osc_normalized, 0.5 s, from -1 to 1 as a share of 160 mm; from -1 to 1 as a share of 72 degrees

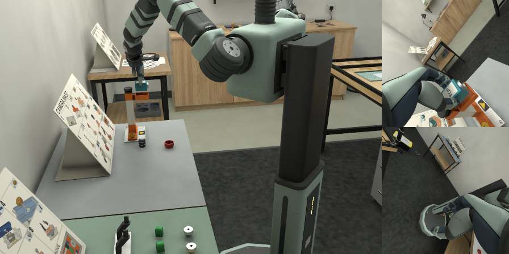R 205 -644 286, 1 1 -100, -81 59 0, 26, tips 12 12 104, 12 66 105, 6 36 62, -8 34 55. L 575 55 236, 1 0 -100, -70 71 -1, 28, tips 13 -14 105, 21 -55 105, 6 -55 105, -8 -37 47. Base. Camera -513 1085 710, 57 -71 -42, -79 -62 -3

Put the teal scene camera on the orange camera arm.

[0.000, 0.000, 0.000, 0.000, 0.000, 0.000, 0.36, 0.000, 0.000, 0.000, 0.000, 0.000, 0.000, 0.000, 0.000, 0.000, 0.000, 0.000, 0.000, 0.002, 0.004, -0.077, -0.001, -0.009, 0.000, 0.67, 0.000, 0.000, 0.000, 0.000, 0.000, 0.000, 0.000, 0.000, 0.000, 0.000, 0.000, 0.000, 0.000, 0.000, 0.000]
